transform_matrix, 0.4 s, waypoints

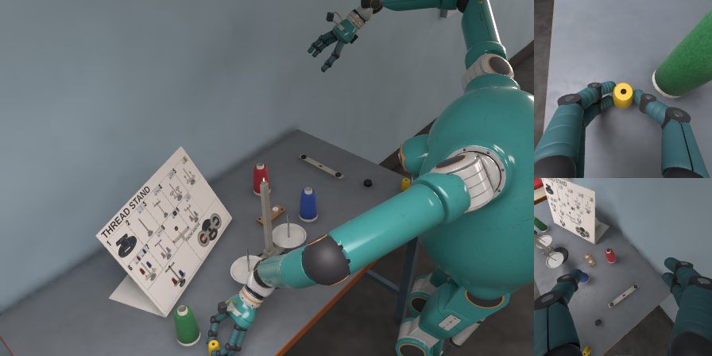R 541 -294 434, 57 43 -70, 60 -80 0, 114, tips 0 -66 146, 12 65 147, -12 65 146. L 498 539 25, 38 61 -70, 85 -53 0, 23, tips 0 21 146, 12 -18 147, -12 -20 147. Base. Camera 31 1092 1088, 37 -70 -61, -90 -43 -5
right matrix: 0.564 0.596 0.572 0.541 0.416 -0.803 0.426 -0.294 0.713 -0.003 -0.701 0.434; gripper: 0.114; thumb: 0.000 -0.066 0.146; index: 0.012 0.065 0.147; middle: -0.012 0.065 0.146
left matrix: 0.371 0.847 0.380 0.498 0.593 -0.531 0.605 0.539 0.715 0.001 -0.700 0.025; gripper: 0.023; thumb: 0.000 0.021 0.146; index: 0.012 -0.018 0.147; middle: -0.012 -0.020 0.147
base: 0.000 0.000 0.000

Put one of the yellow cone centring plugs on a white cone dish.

right matrix: 0.564 0.596 0.572 0.541 0.416 -0.803 0.426 -0.294 0.713 -0.003 -0.701 0.433; thumb: 0.000 -0.067 0.146; index: 0.012 0.065 0.146; middle: -0.012 0.064 0.146
left matrix: 0.371 0.846 0.382 0.498 0.593 -0.533 0.604 0.539 0.715 0.003 -0.699 0.029; gripper: 0.007; thumb: 0.000 0.012 0.143; index: 0.012 -0.013 0.145; middle: -0.012 -0.013 0.145
